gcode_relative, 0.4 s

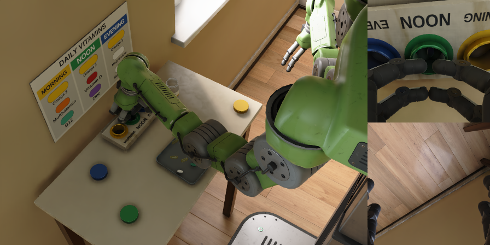R 269 -550 -8, 0 0 -100, 57 82 0, 126, tips 18 -74 147, 18 74 147, -18 74 147, -18 -74 147. L 649 36 39, 25 -3 -97, 11 99 0, 5, tips 18 11 131, 18 -10 131, -18 -8 130, -18 7 131. Base. Camera 17 667 1144, 33 -50 -80, -84 -54 0

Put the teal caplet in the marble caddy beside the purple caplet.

T2 G91 G1 X-7.0 Y0.9 Z9.6 A0.0 B0.0 C0.0 S15.3
T2 M100 (thumb) 0.0 4.1 0.1
T2 M100 (index) 0.0 -4.3 -0.1
T2 M100 (middle) 0.0 -6.3 0.1
T2 M100 (ring) 0.0 6.3 0.1
